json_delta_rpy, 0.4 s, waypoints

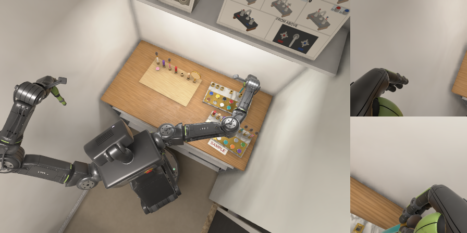R 131 -848 168, 1 0 -100, 52 -86 0, 3, tips 15 37 124, 23 54 125, 6 56 125, -10 43 56, -22 42 51. L 399 128 535, 0 0 -100, -100 0 0, 96, tips 15 12 123, 21 -106 124, 4 -106 125, -13 -107 122, -28 -104 102. Base. Camera -180 -152 1304, 28 -15 -95, -48 -88 0

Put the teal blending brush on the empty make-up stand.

{"right": {"position": {"x": -16.1, "y": -4.8, "z": -1.0}, "rotation": {"roll": 0.0, "pitch": 0.1, "yaw": 0.1}, "grip": 0.00, "thumb": {"thumb_x": 0.3, "thumb_y": 13.1, "thumb_z": -4.3}, "index": {"index_x": -1.6, "index_y": -6.8, "index_z": -2.6}, "middle": {"middle_x": -0.3, "middle_y": -7.7, "middle_z": -3.8}, "ring": {"ring_x": -0.1, "ring_y": 0.2, "ring_z": -0.1}, "little": {"little_x": 0.7, "little_y": -0.8, "little_z": 0.7}}, "left": {"position": {"x": 0.3, "y": 0.1, "z": -0.1}}}
